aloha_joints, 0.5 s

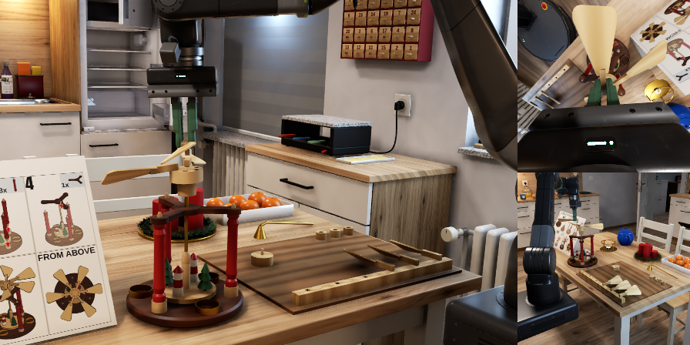R joints -53 42 52 -1 89 -92, 474 439 307, -2 -5 -100, 56 82 -5, 9. Torso joints 425. Base. Camera -440 918 449, 81 -56 -18, -56 -83 3
[-0.927, 0.740, 0.904, -0.012, 1.548, -1.613, 0.08, 0.425, 0.000, 0.000, 0.000]

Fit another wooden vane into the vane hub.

[-0.929, 0.755, 0.909, -0.013, 1.522, -1.650, 0.06, 0.425, 0.000, 0.000, 0.000]
